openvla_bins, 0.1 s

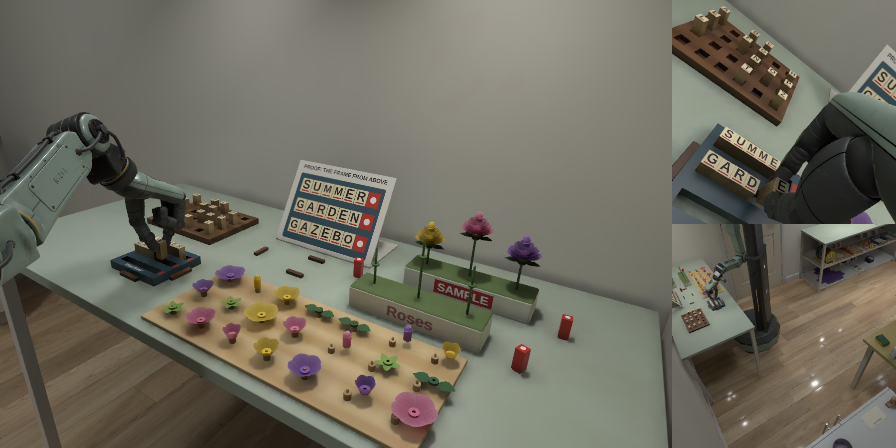R -357 33 898, -1 92 39, 57 -32 76, 2, tips 19 41 148, 21 71 150, 9 54 76, -14 52 68. Camera 445, 3 -93 -38

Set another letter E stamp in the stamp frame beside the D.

128 128 128 129 129 129 0 128 128 128 128 128 128 128 128 128 128 128 128
